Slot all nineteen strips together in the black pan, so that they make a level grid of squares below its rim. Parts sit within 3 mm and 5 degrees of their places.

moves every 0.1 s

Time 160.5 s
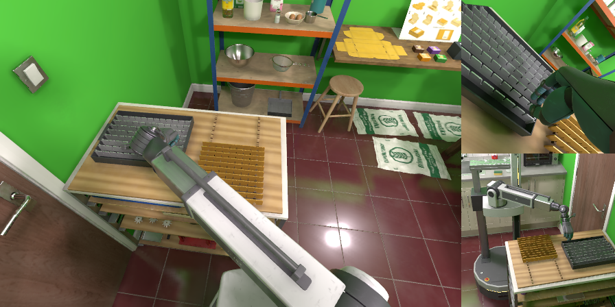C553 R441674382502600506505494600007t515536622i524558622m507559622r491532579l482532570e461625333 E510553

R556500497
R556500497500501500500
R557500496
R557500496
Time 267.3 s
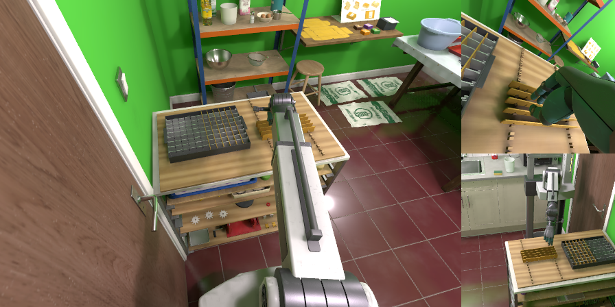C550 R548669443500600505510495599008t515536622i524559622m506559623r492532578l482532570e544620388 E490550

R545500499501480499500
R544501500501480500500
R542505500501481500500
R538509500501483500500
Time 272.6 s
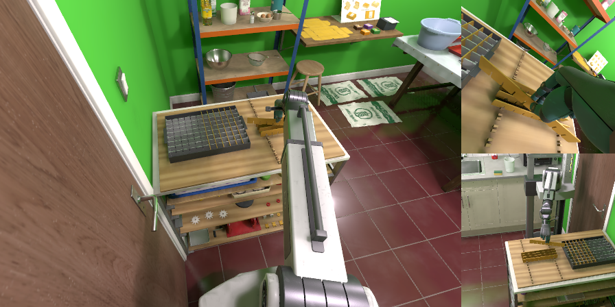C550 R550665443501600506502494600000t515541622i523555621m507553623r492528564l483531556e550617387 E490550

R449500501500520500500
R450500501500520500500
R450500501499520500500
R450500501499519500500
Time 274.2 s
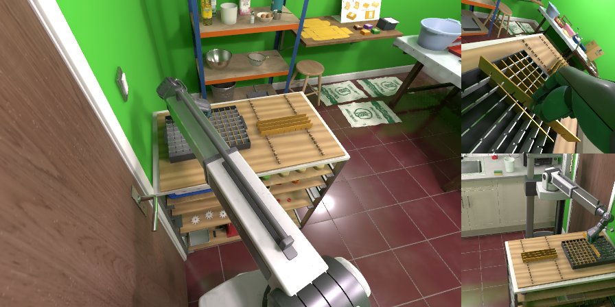C550 R467665441504600499591497541000t515541622i523555621m507553623r492528564l483531556e454617406 E490550

R486512501500506501500
R495509501500502501500
hold
hold
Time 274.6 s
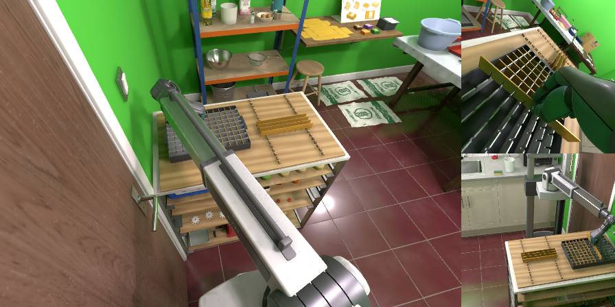C550 R462669442503600498593497536000t515541622i523554621m507553623r492528564l483531556e450620408 E490550

hold
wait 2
R502499500
R503499500
hold
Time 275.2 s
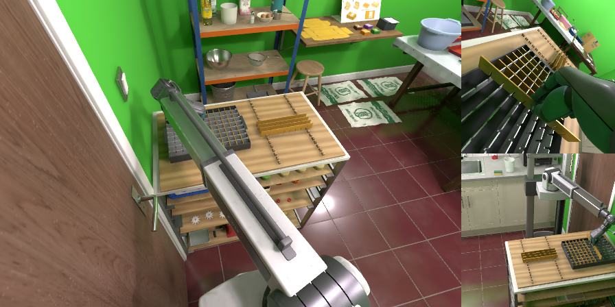C550 R463669442503600498593498536000t515541622i523555621m507553623r492528564l483531556e450619408 E490550

hold
hold
R500502500499501499500
R500504501
R500505501
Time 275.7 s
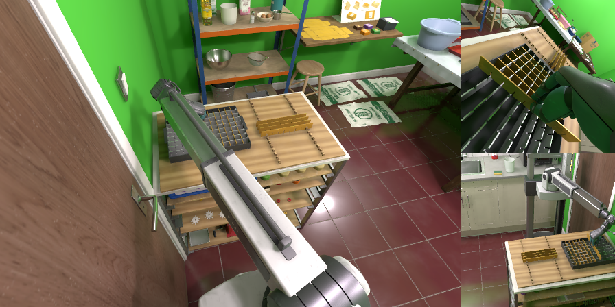C550 R463670442504600498593497535000t515541622i523555621m507553623r492528564l483531556e450620408 E490550

R501505500
R501505500
R501505501
R501504501
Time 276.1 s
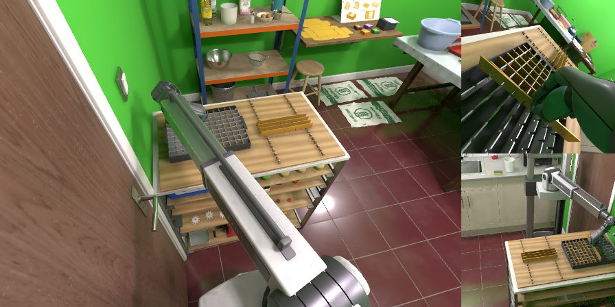C550 R463672442504600497593497535000t515541622i523555621m507553623r492528564l483531556e450622408 E490550

R501504501
R501503502
R500502502t499514494i500495498m498491496
R501502501
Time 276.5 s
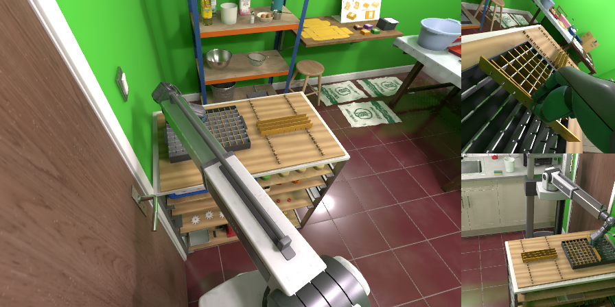C550 R463673442504600497594497535000t515541622i523554621m507553623r492528564l483531556e450624409 E490550

R501502500501500501500
R501503500
R501504500502500500500
R501505500503500500500
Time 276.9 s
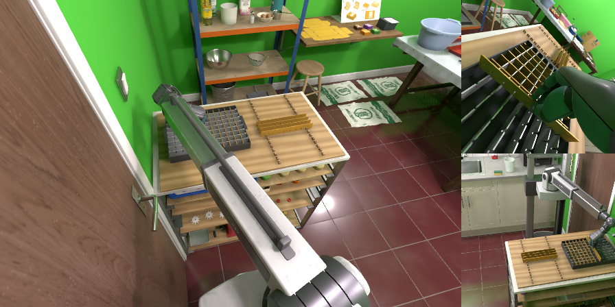C550 R463675442504600499594497535000t515541622i524555621m506552623r492528564l483531556e450625408 E490550

R501504499503500501500
R501503499
hold
hold
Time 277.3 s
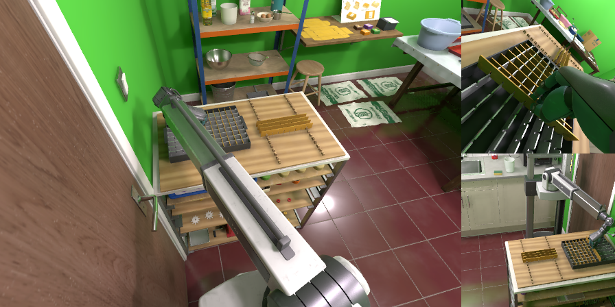C550 R463676441503600502594497535000t515541622i524555621m506553623r492528564l483531556e450626406 E490550

hold
R501500501499501500500
hold
R501500501499501499500
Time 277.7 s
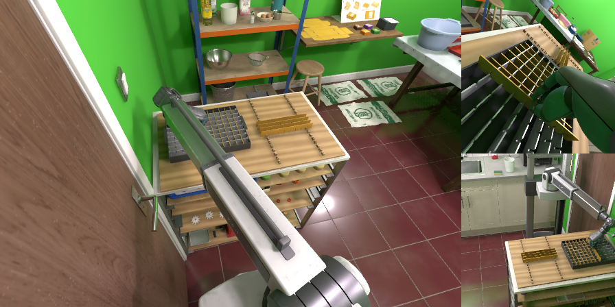C550 R463676442503600501594497534000t515541622i524555621m506553623r492528564l483531556e450626407 E490550

R501500501499501499500
hold
hold
hold
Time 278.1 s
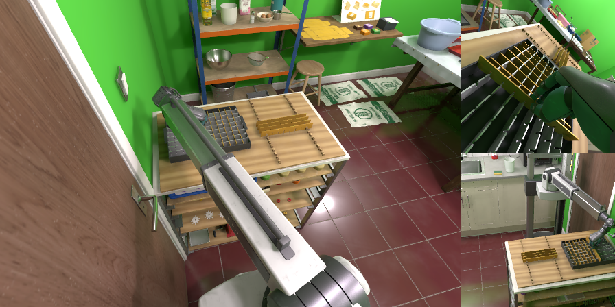C550 R463676442504600500594496533000t515541622i524555621m506553623r492528564l483531556e450626408 E490550

R501503500
R501506500
R501508500
R501507500t500510496i499496499m499493497
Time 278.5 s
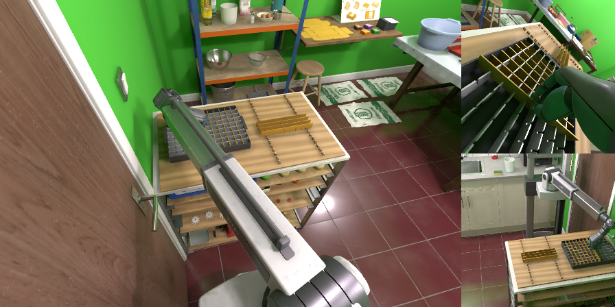C550 R463679442504600500594496534000t515541622i524555621m506553623r492528564l483531556e450628407 E490550

R501504500t500503499i500499500m500498499r500500499
Rt500499500i500501500m500501500r500500501
Rr499500500
Ri500502500m500501500r500500499
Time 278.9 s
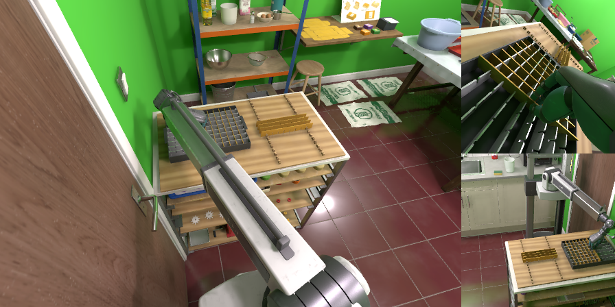C550 R463679441504600500594496534001t515539622i524555621m506554623r492528565l483531557e450629407 E490550

Rt500500499m500501500r500500499
hold
Ri501502500
hold
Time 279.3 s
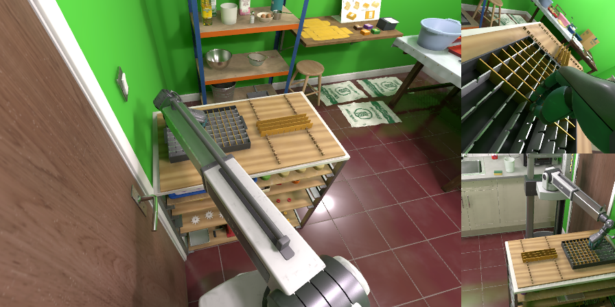C550 R463679441504600500594496533002t515539621i524556621m506555623r492528565l483531557e450629407 E490550

hold
Ri500502501
R501499501i500502501
R502489501i500503501
R505479501499498500500t500499500i500501500
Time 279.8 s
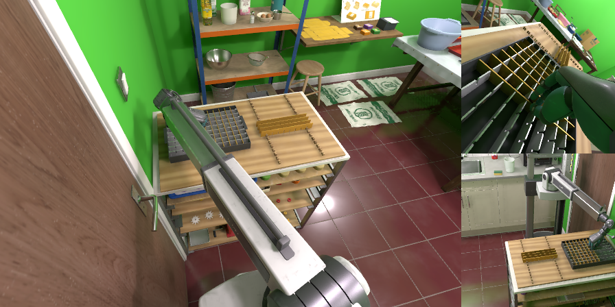C550 R463678442504600500594496533003t515539621i525558621m506555623r492528565l483531557e450628407 E490550

R516475501500494500500t500497501i500503501m500504500r500500503l500500506
R529477502500489500500i499504501r499502506l500500505
R541486502500484500500r499502507l499501509
R547495503500482500500r499501505l500501505
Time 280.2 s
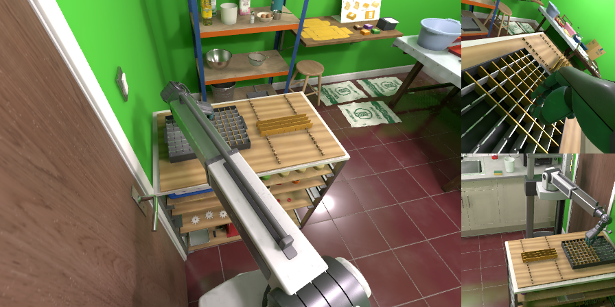C550 R474669442504600500588496547009t515536622i524562622m506558623r492530570l482531562e461620404 E490550

R548499503501481500500r500501503
R547499503501481500500i500499500m500500499r500501503l500501502
R548500502501481500500i500498500r500501503l500501502
R549500503501481500500r500501503l500501502
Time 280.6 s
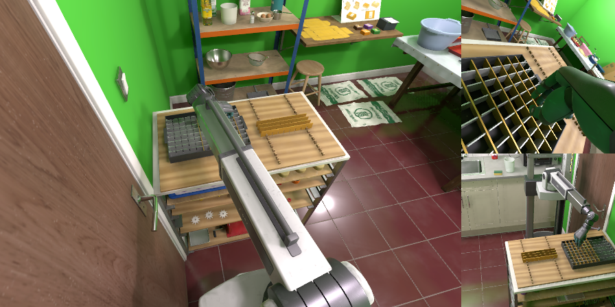C550 R493669444504600502572496569010t515536622i524562622m506559623r492531575l482532566e484620398 E490550

R548500503501481500500i500498500r500500503l500501505
R548500503501481499500i500498500
R548500502501481499500
R548500502500482500500
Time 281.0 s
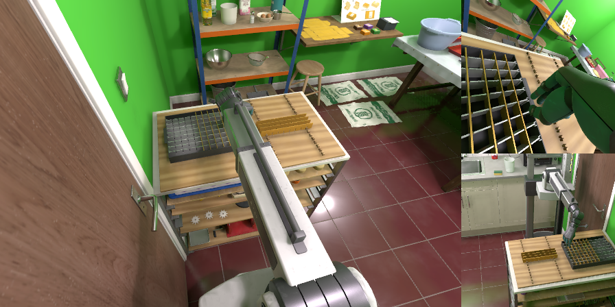C550 R513669445503600504550495587008t515536622i524559622m506559622r492531578l482533570e507620393 E490550

R548500503500482500500
R548500503501481500500
R548500503501481500500
R548500503501481500500
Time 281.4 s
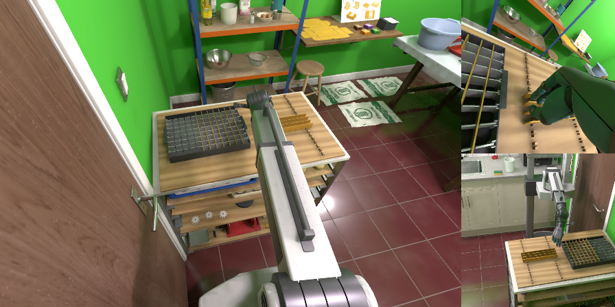C550 R533669446502600505525494597008t515536622i524559622m506559622r492531578l482533570e530620391 E490550

R548501503501481500500
R548501503500481500500
R548500503500481500500
R547500503501481500500
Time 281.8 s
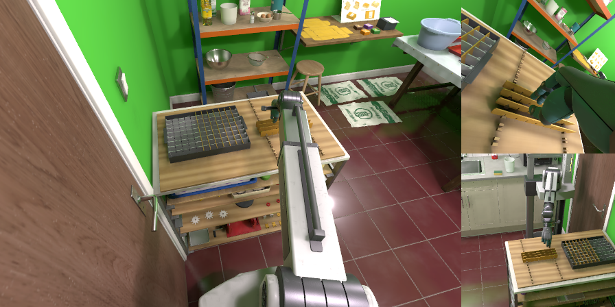C550 R552669448500600506498494600008t515536622i524559622m506559622r492531578l482533570e554621392 E490550

R545504503501482500500
R540509503500484500500
R526515502500490500500
R512517501500495500500
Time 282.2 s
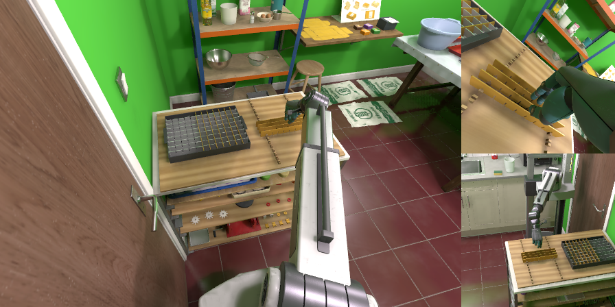C550 R568672449498600507476493597008t515536622i524559622m506559622r492531578l482533570e573624395 E490550

R503512500
R500505500
hold
hold
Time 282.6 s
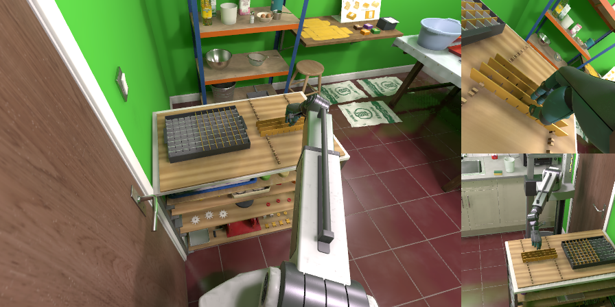C550 R569675449498600507475493597008t515536622i524559622m506559622r492531578l482533570e574626395 E490550

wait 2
R499500501
hold
R499501501
hold
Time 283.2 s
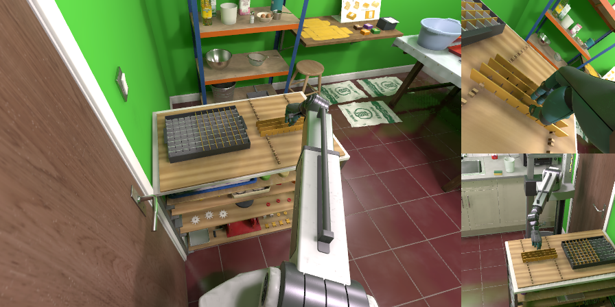C550 R569676449498600507475493597008t515536622i524559622m506559622r492531578l482533570e574626395 E490550

hold
R500506500
R500512500
R500514500500501500500
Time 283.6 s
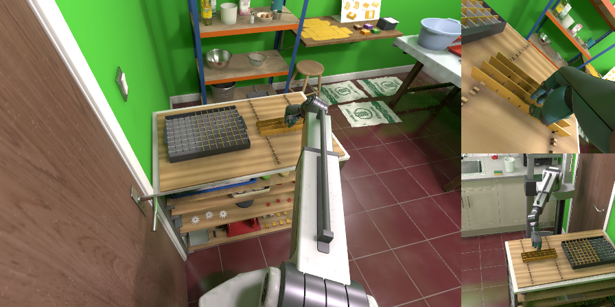C550 R569678449498600507475493597008t515536622i524559622m506559622r492531578l482533570e574628395 E490550

R500513500
R499512500
R500509500
R500505501
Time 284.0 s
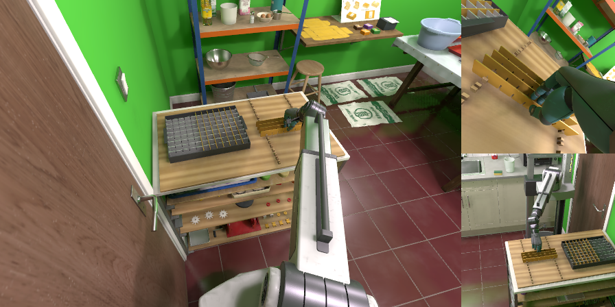C550 R568683449498600507476493597008t515536622i524559622m506559622r492531578l482533570e573633395 E490550

hold
hold
R500500500t500503500i500498500m500499501
Rt500506500i500495499m500496501
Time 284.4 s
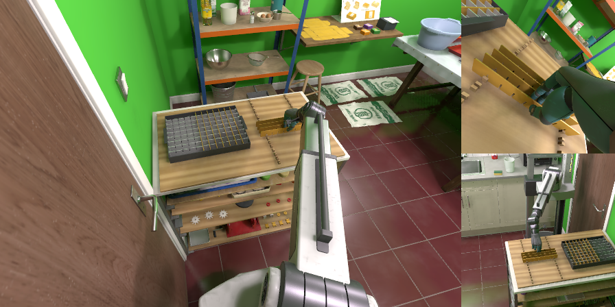C550 R568683449498600507476493597006t515537622i524558622m506558623r492531578l482533570e573633395 E490550

Rm500495500
Rt500506500i500495499m500494500
Rt501503498i500499500m500498499r500500499
Rt501505497r500499497l501499497
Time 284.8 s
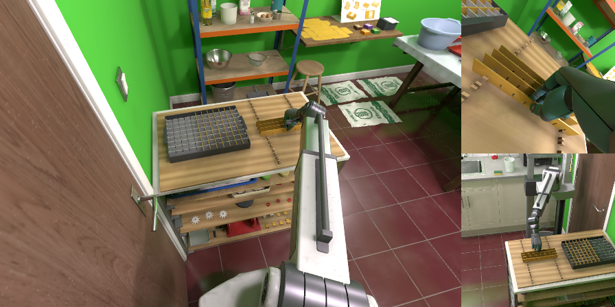C550 R568683449498600507476493597000t515540623i524555621m507555624r492531578l482532570e573633395 E490550

Ri499499500r500499496l501499496
Rt500507498i499497499m499496499r500499496
Rr500499496l501500497
Rt501508498i499496499m499495498r500499496
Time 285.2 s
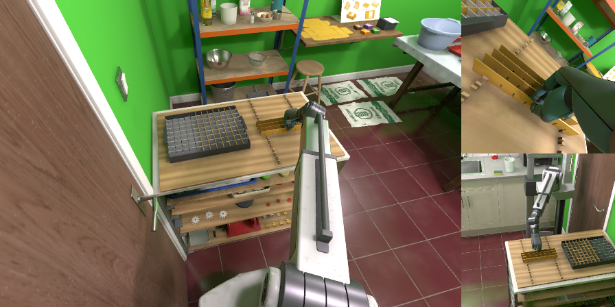C550 R568683449498600507476493597000t515541622i524555621m506554624r492530574l483532566e573633395 E490550

R500496500t502513495i499494498m500493497r500499496l501500497
R500491500t502516493i498492497m500491495r500499496l501500496
R500483501t502516493r500499496
R500476501t502516493r500499496l501500496
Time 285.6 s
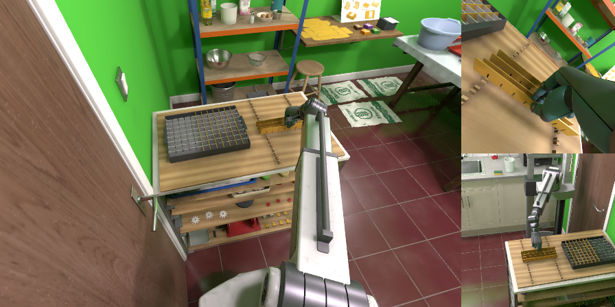C550 R568678449499600507476493597000t515541622i523554621m507554623r492529570l483531561e573630395 E490550

R500475501r500499496l501500496
R500478501r500500496
R500487500
R500495500
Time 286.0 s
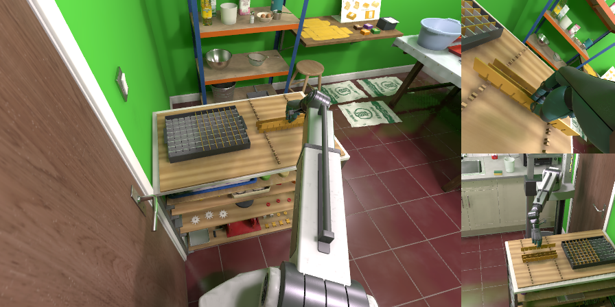C550 R568671449499600507476493597000t515541622i523554621m507554623r492528566l483531558e573623395 E490550

Rr500500497
hold
R499498501
R496490501500498500500
R490483500500496500500
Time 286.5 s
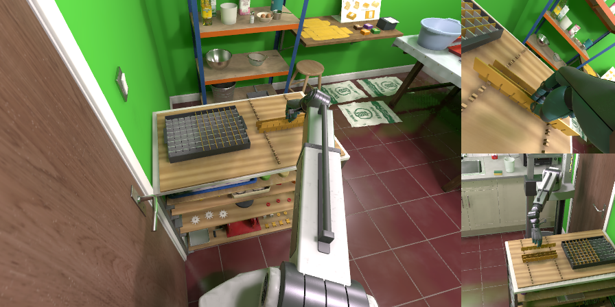C550 R568669449498600507475493596000t515541622i523554621m507554623r493528565l483531557e573621395 E490550

R476485498500490500500
R462492498500485499500
R453498498499482499500
R452500498499481499500
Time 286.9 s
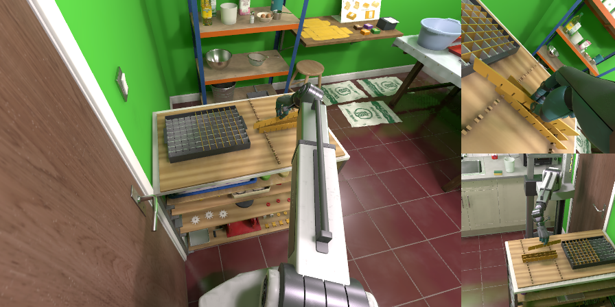C550 R554665448499600506457494590000t515541622i523554621m507554623r493528565l483531557e565617396 E490550

R452500497500480500500
R451500497500480500500
R452500497500480500500
R452500497500480500500
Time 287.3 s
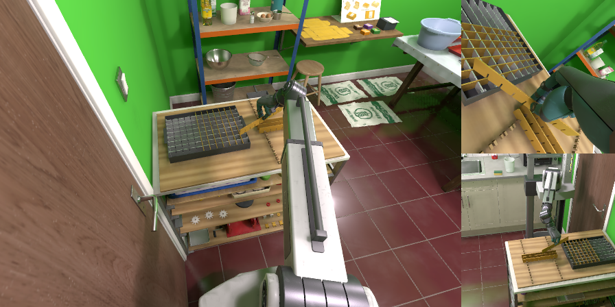C550 R534665446498600506433495574000t515541622i523554621m507554623r493528565l483531557e553617400 E490550

R452500497500481500500
R452501497499481500500
R452501497500480500500
R452500498500480500500i499494498m498491496r499501498
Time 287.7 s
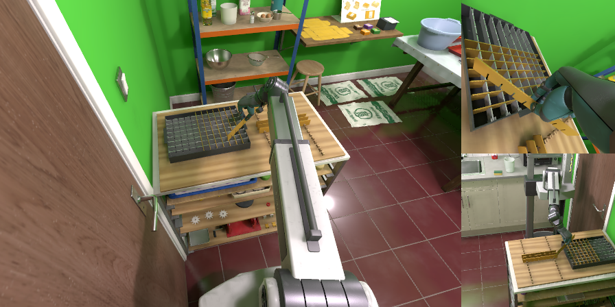C550 R514665444498600505415495553000t515541622i523554621m507554623r493528565l483531557e540617405 E490550

R452500498500481500500
R452500497500481499500
R452500497500481500500
R453500497500481500500
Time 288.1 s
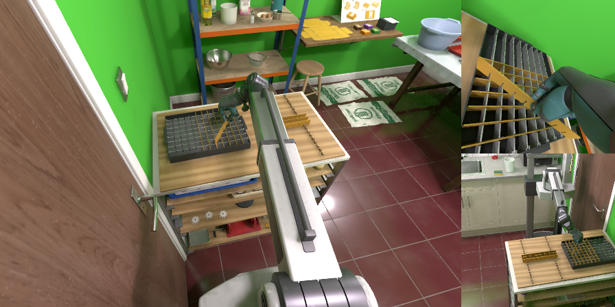C550 R493665442498600505404496527000t515542622i524555621m506554623r492529564l483532557e525617411 E490550

R453500497500481500500
R453500497501480500500
R452499497501480500500
R453500497500481500500
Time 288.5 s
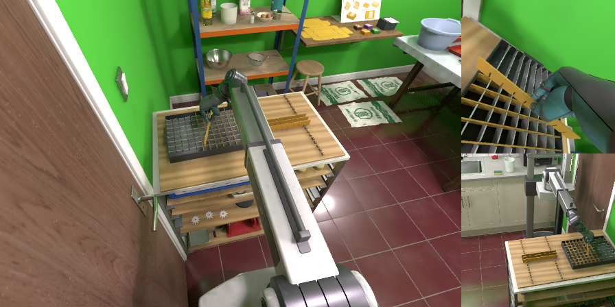C550 R473665441497600505400497498000t515542622i524555621m506554623r492529564l483532557e507616418 E490550

R455500498500482500500
R460502498500484500500
R472507498501489501500
R486512499500494501500
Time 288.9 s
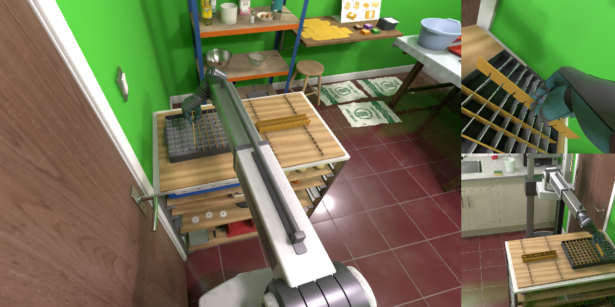C550 R456667439497600505403498476000t515542622i524555621m506554623r492529564l483532557e492618423 E490550

R496509500
hold
hold
hold
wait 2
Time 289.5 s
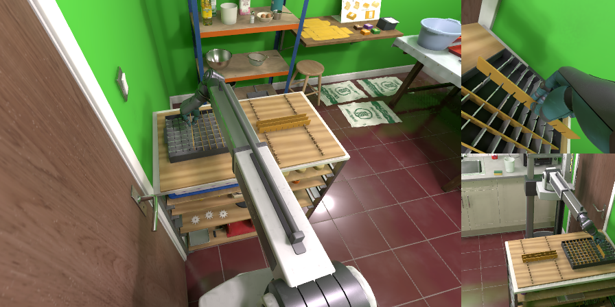C550 R455669439496600505403497474000t515542622i524555621m506554623r492529564l483532557e491620423 E490550

R502499501
hold
R502499500
hold
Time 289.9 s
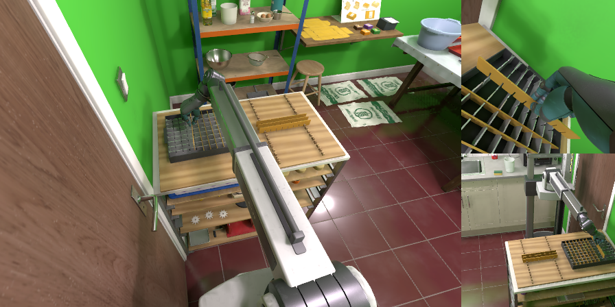C550 R455669439496600505403497474000t515542622i524555621m506554623r492529564l483532557e491620424 E490550

hold
R501500501500498500500t501516493i499492498m500492496l500499500
R501501501500496500500
R501502501500495500500
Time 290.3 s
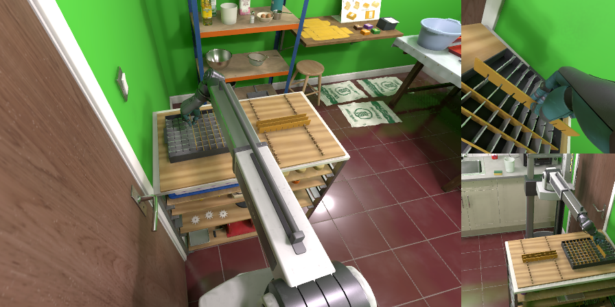C550 R456669439496600505404497471000t515541622i524554621m507554623r492529564l483531556e491620424 E490550

R502502500499496500500
R502503500
R501504501500499500500
R501505501i498495498m499491496
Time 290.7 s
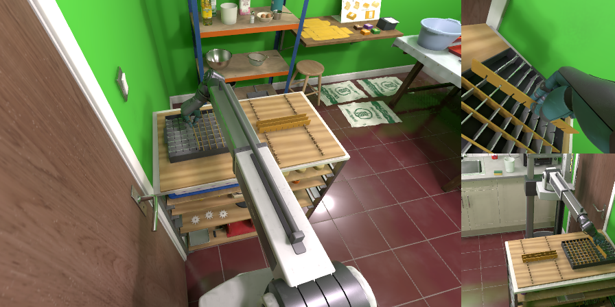C550 R456671440496600504405497468000t515541622i524553621m507554623r492529564l483531556e491621426 E490550

R501505500
R501505499
R501504499
R501503499
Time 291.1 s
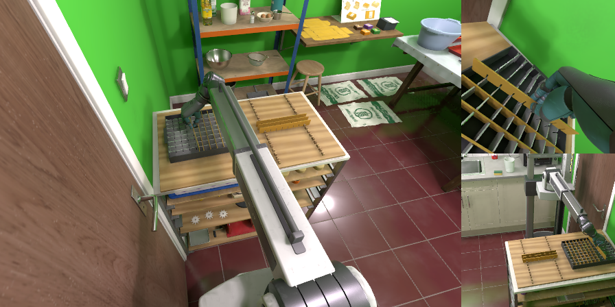C550 R456673439496600504405497468000t515541622i524554621m507554623r492529564l483531556e491623425 E490550

R501502499
R501502500499500500500
R501502501
R501502501498500499500
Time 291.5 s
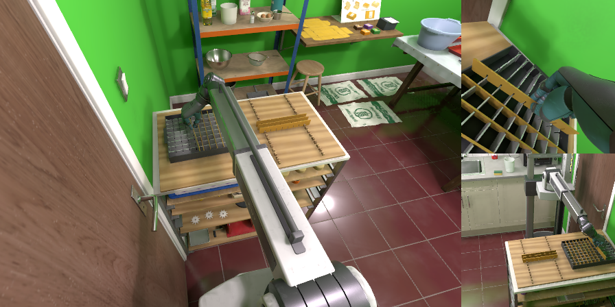C550 R456674439496600503405497468000t514541622i524554621m507554623r492529564l483531556e491624426 E490550

R501503501498500499500
R500504502497500499500
R500505502
R500503501498500500500
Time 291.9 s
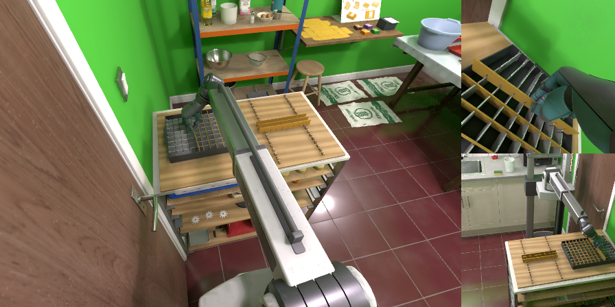C550 R456676439497600500405498468000t514541622i524554621m507554623r492529564l483531556e490626428 E490550

hold
hold
R501499501500501500500
hold
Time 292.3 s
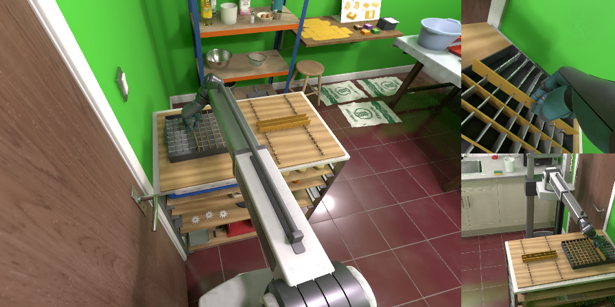C550 R456676440497600499405497469000t514541622i524554621m507554623r492529564l483531556e490626428 E490550

R501500500501502500500
R501500500501502500500
R501500500500502500500
R501500500500502500500
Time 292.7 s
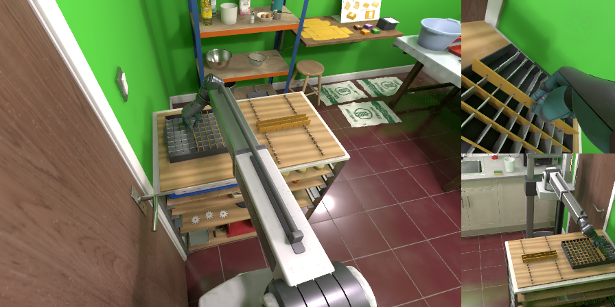C550 R456676440498600500404498472000t514541622i524554621m507554623r492529564l483531556e490626427 E490550

R501500500500502500500t502516493m499490495
R501499500500502500500
R501499501500502500500
R501500501500502500500
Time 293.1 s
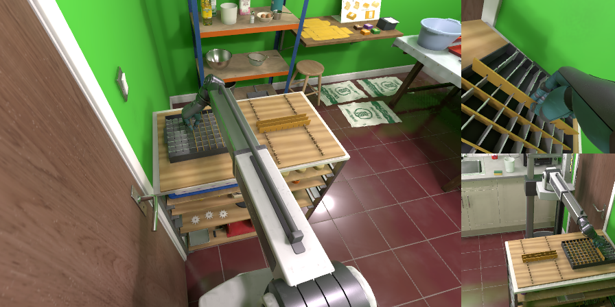C550 R456676440498600500403498474000t515541622i524554621m508554623r492529564l483531556e490626426 E490550

R501500500500502500500
R501500500500502500500
hold
hold
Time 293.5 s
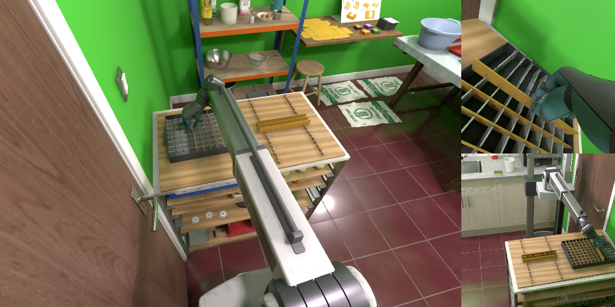C550 R456676440498600500403498476000t515541622i524554621m508554623r492529564l483531556e491626426 E490550

R500500500501500500500
hold
R500502500501500500500
R500505500
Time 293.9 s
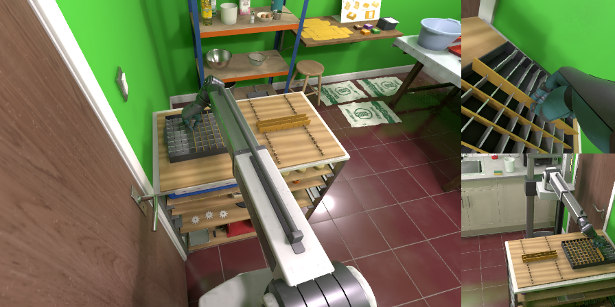C550 R455677440498600501403498476000t515541622i524554621m508554623r492529564l483531556e490626425 E490550

R500507500
R501507500t502512495i499497499m498492496
R501505500t500504499i500499500m499497499r500500499
Rt500499500i500501500m500501500r500500499
